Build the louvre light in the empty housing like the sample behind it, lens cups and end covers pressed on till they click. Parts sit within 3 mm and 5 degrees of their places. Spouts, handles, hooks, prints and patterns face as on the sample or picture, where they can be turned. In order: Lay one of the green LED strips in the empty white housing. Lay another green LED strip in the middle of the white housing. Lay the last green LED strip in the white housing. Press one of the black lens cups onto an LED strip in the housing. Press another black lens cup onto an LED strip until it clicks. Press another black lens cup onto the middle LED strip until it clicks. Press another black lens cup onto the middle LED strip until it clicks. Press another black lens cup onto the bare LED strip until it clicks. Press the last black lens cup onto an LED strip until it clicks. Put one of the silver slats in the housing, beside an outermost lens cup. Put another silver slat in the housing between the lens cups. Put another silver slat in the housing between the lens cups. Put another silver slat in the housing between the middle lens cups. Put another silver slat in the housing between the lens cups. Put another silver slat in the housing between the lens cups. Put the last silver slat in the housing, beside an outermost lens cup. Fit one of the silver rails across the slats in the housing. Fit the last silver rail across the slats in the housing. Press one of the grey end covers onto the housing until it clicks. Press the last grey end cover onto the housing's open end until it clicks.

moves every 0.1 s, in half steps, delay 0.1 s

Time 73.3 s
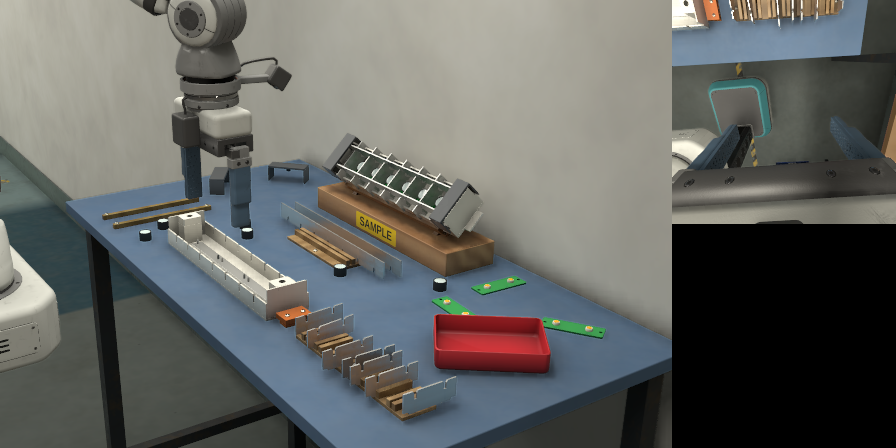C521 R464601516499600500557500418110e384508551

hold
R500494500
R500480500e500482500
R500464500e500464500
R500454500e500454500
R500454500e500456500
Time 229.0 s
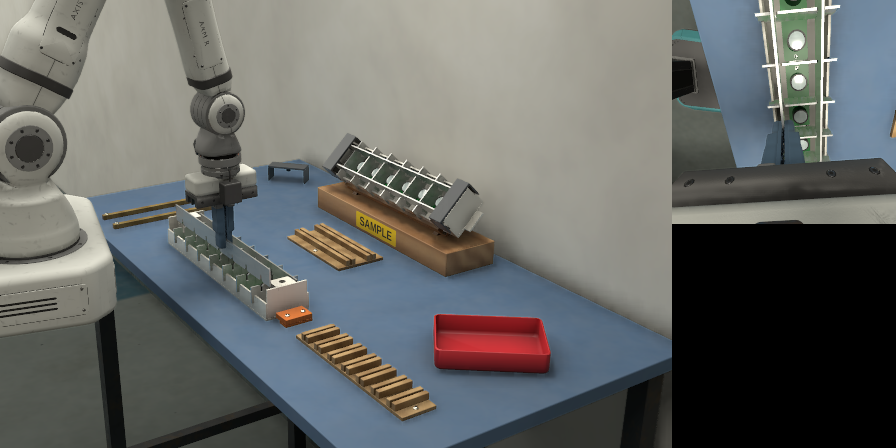C521 R451653617500600500584500555001e427506600

hold
R501508502
R499516502
R500520500
R500518500
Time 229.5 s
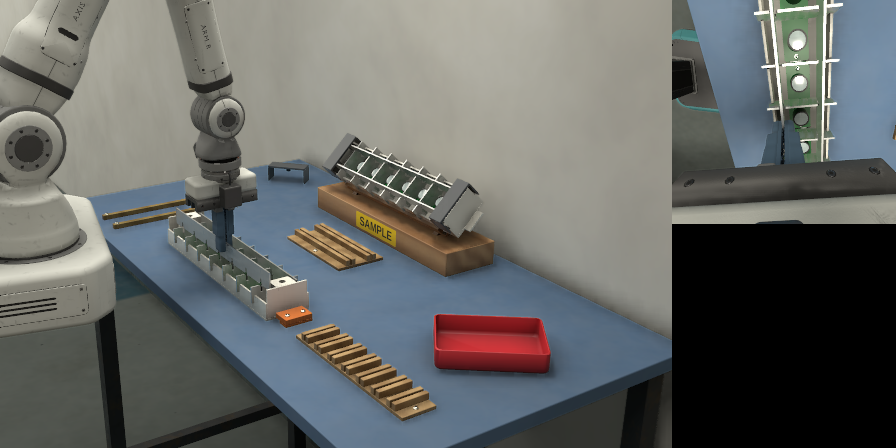C521 R451656617500600500584500555001e428507601

R500516500
R500516500
R500516500
R498514499
R500508500
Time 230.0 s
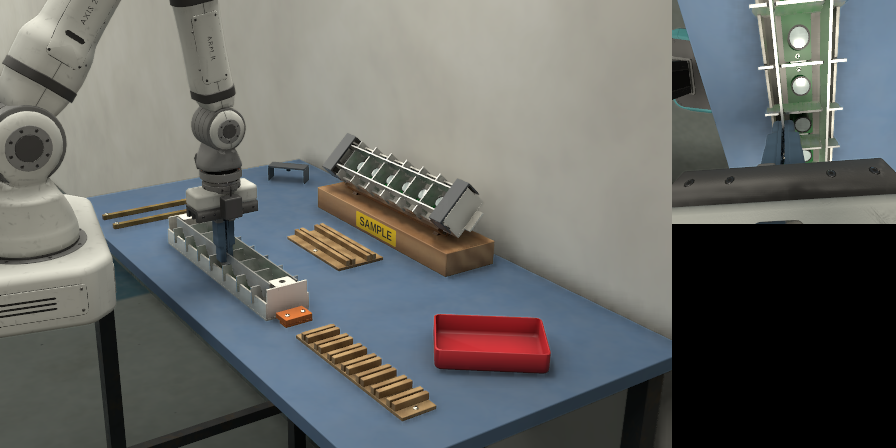C521 R451660617500600500584500555001e433511604

hold
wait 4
R500502500500500500511
hold
hold
hold
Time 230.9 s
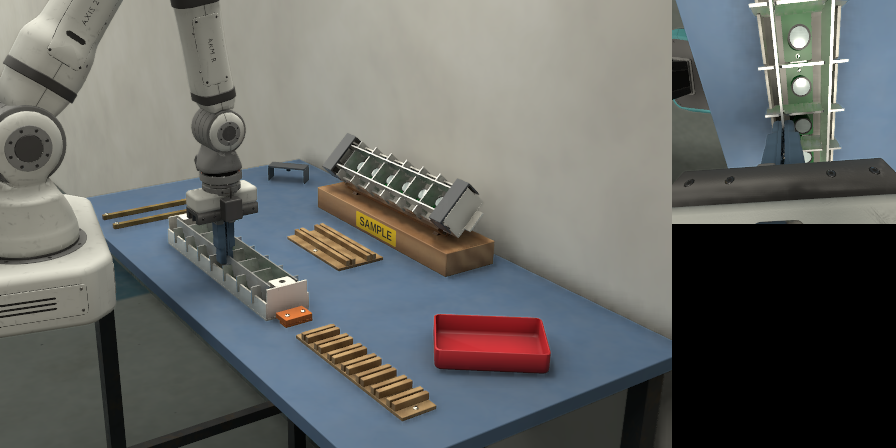C521 R451661617500600500584500555001e433511604

hold
hold
R498496499
R498480499
R498464506500498500500
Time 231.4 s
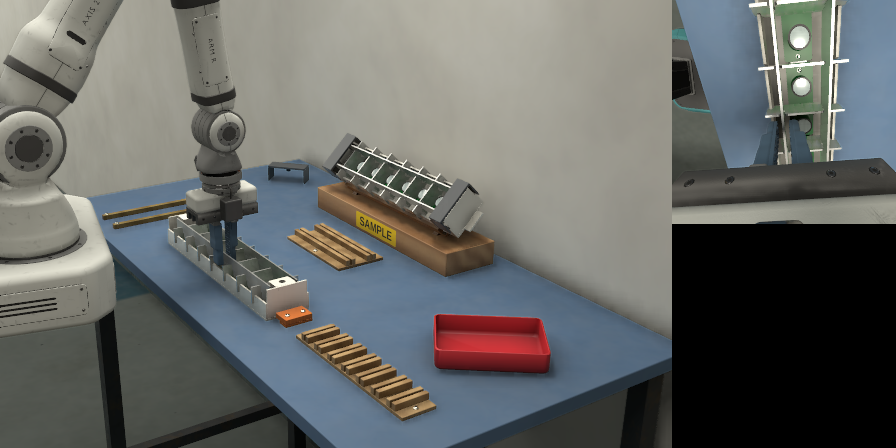C521 R451660617500600500584500555012e433511604

R496456534500494500500
R491458564500488500500
R487472590500480500500
R484486602500476500540
R484496608500474500540
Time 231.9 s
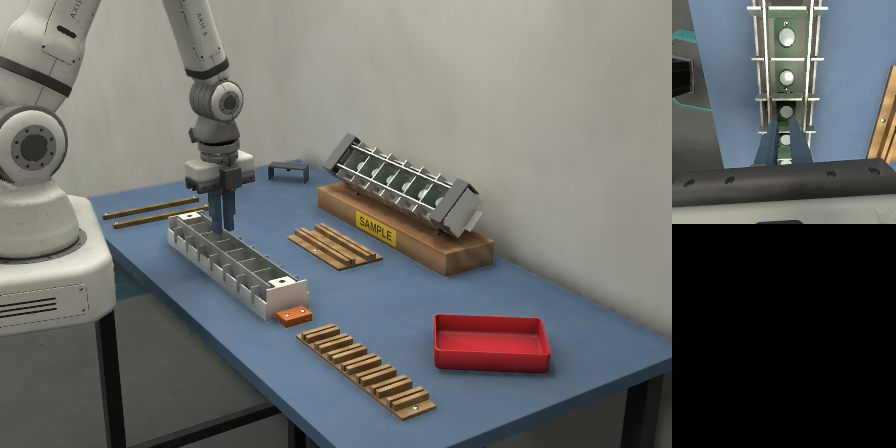C521 R449651631501600500577500564012e423506605

R484500608502474501540
R484500608501476502540
R485500606501476502540
R484500608502474501540
R484500608502474501540
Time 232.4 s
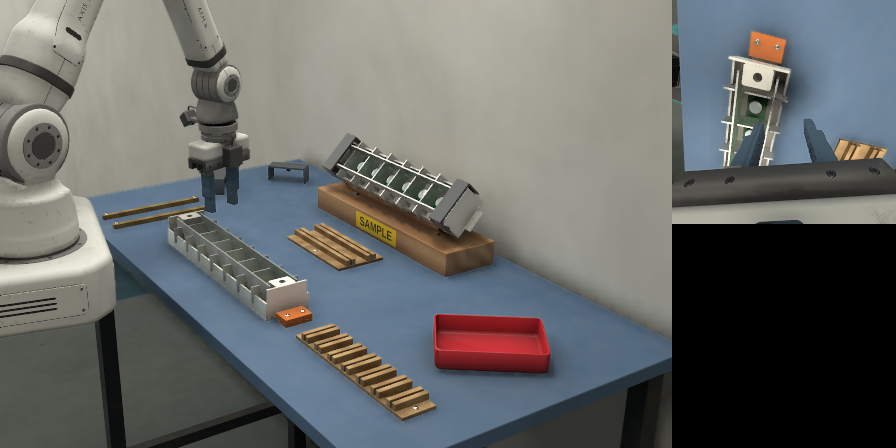C521 R445651660500600499560500580051e419511619

R485498606500476500540
R485500606500476500540
R483500606502474501532
R485500606502474501500
R485498606502476501500
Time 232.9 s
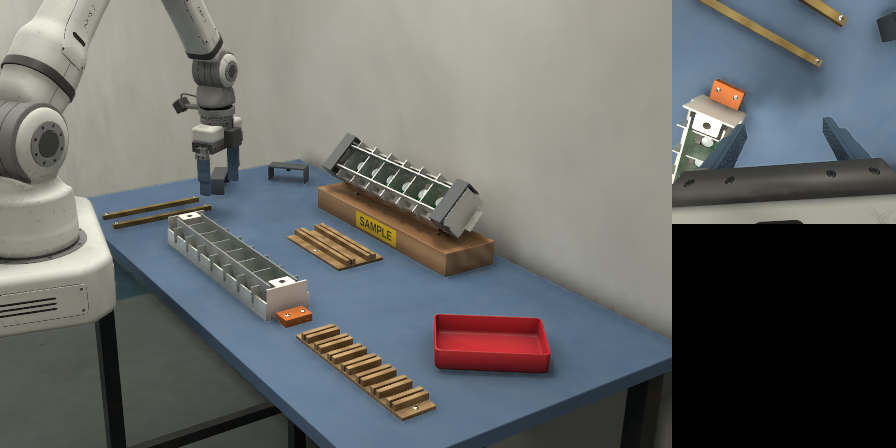C521 R441651688500600499540501592096e416519633

R485500606502476501500
R485500606502474501500
R485500606501474498500
R485500606501476498500
R483502606502476501500
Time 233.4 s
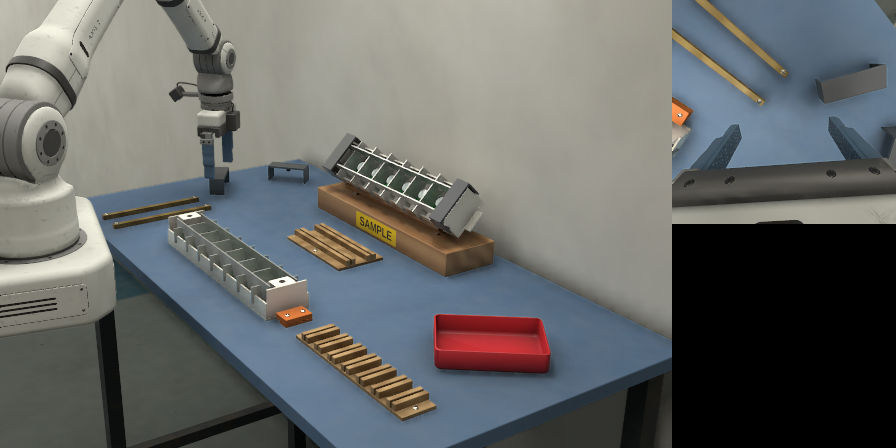C521 R437651716500600499518501598105e413532647

R486506600502476501500
R488514588502480501500
R492522562502488501500
R493524536502494501500
R498514514
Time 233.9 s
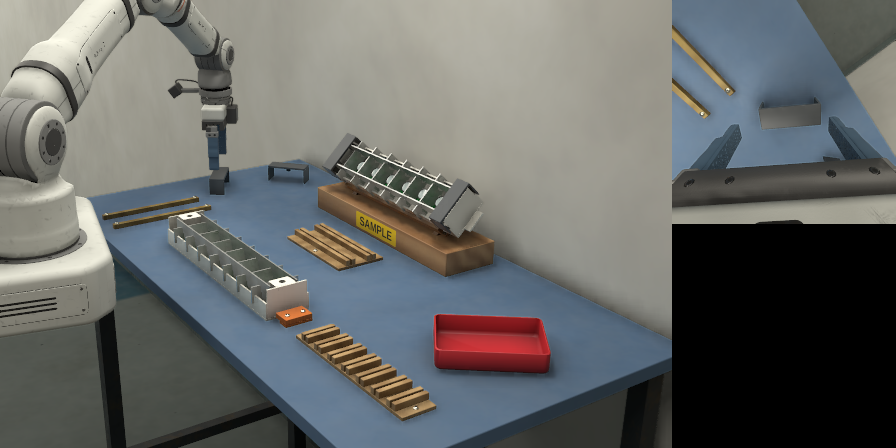C521 R434655738500600500501500600105e411550659

hold
hold
hold
hold
R502516501
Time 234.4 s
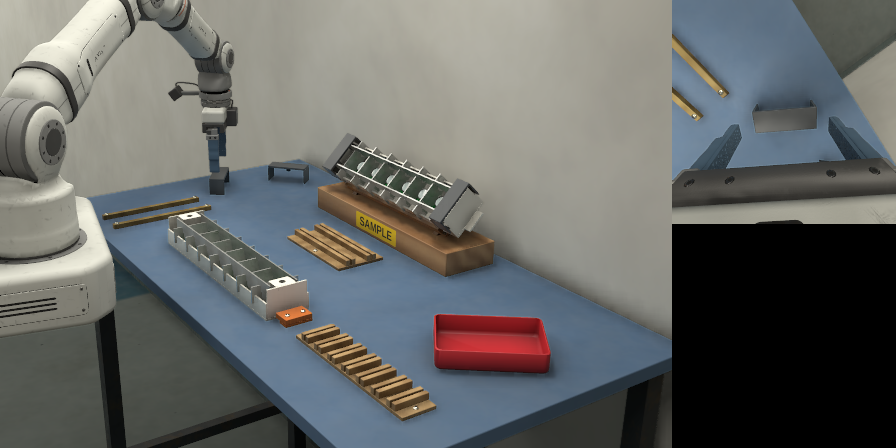C521 R434656739500600500501500600105e411552661

R503534503
R501548502500502500500
R501550502
R500540500
R500526500
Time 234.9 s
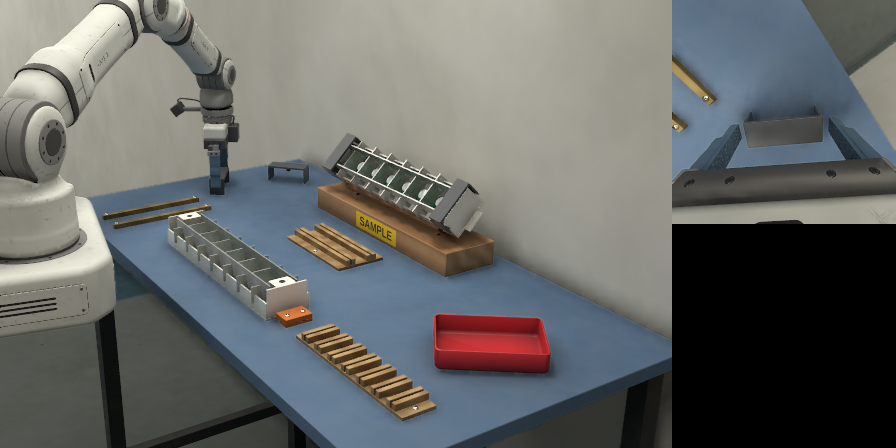C521 R434666740500600500502500600105e412558663

hold
R500502500
R500500500500500500460
R500500500500500500460
R500498500500500500460
hold
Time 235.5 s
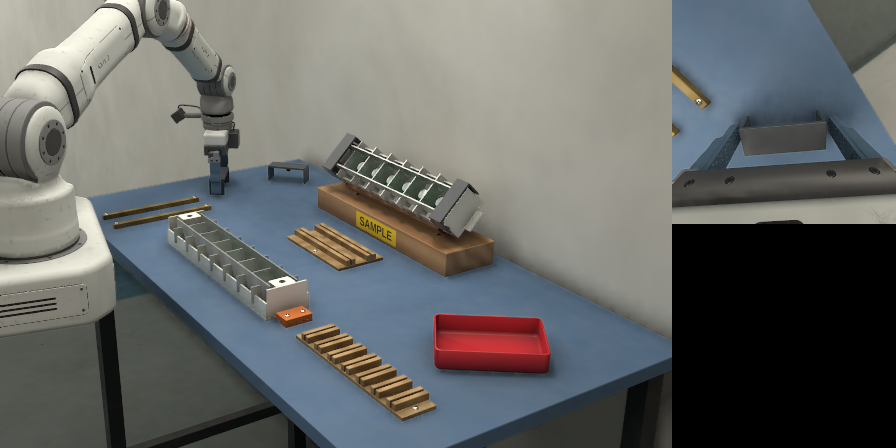C521 R434668740500600500502500600105e412560664

R501500498500500500460
R500500500500500500460
R500500500500500500490
R500500500500500500490
R500500500500500500490
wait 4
R499482498
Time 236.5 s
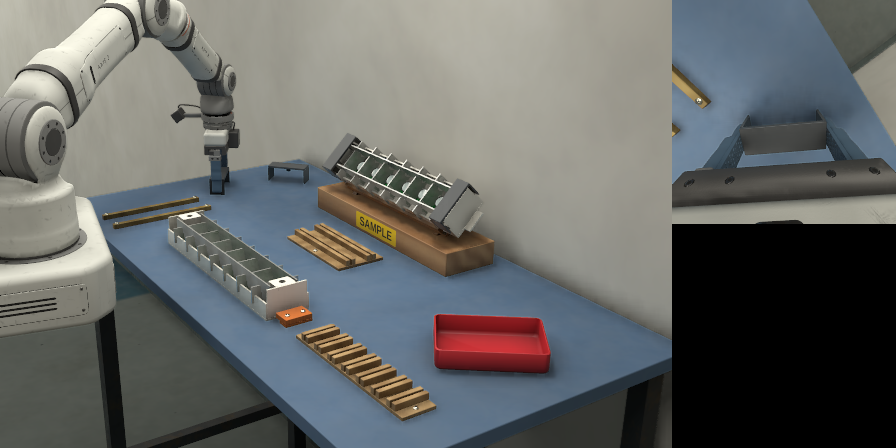C521 R434668740500600500502500600086e412560664

R500460494500502500500
R498432479500514500500
R497422455498526499500
R495432427500534500500
R493456404500538500500
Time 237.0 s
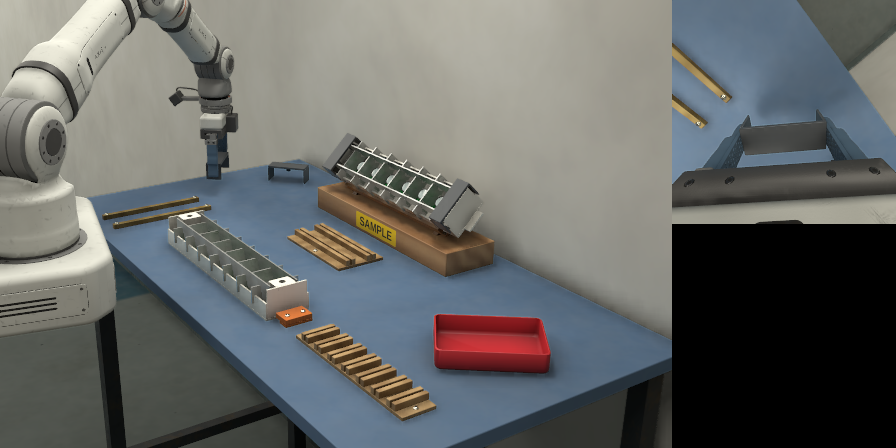C521 R434656735500600500511500599086e411549659

R494476389498540501500
R495488386498538501500
R495494386498538499500
R493496385498538499500
R492496387498540499500
